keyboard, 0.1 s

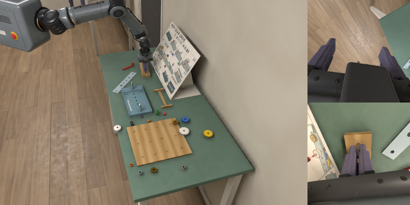R -58 1010 1541, 0 100 0, -96 0 -27, 9. L -557 695 1894, 0 100 0, 90 0 -43, 94. Base. Camera 1067, 0 65 76, 100 0 0

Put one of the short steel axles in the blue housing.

R> r11 s1 x8
